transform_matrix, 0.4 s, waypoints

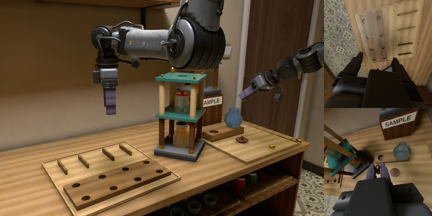R 377 -276 1039, 73 23 -64, 15 -97 -18, 16. L 387 333 1073, 0 0 -100, 96 -28 0, 85. Base. Camera -375 615 1292, 82 -51 -27, -53 -85 1
right matrix: 0.665 0.153 0.731 0.377 -0.033 -0.972 0.234 -0.276 0.746 -0.179 -0.641 1.039; gripper: 0.016
left matrix: 0.279 0.960 -0.003 0.387 0.960 -0.279 0.003 0.333 0.002 -0.004 -1.000 1.073; gripper: 0.085
base: 0.000 0.000 0.000

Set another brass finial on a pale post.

right matrix: 0.269 0.283 0.921 0.426 -0.006 -0.955 0.295 -0.180 0.963 -0.085 -0.256 1.133; gripper: 0.000
